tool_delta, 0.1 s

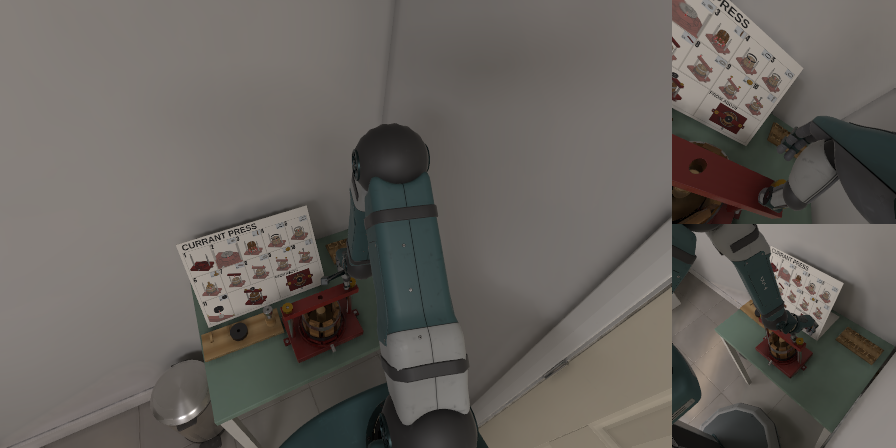R 25 808 558, 0 100 0, -16 0 99, 52, tips 16 10 124, 24 78 126, 6 77 125. Base. Camera 1014, 0 72 69, 100 0 0

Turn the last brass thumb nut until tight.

R494518500500500502493t500508500i500500500m500501500 B500500500
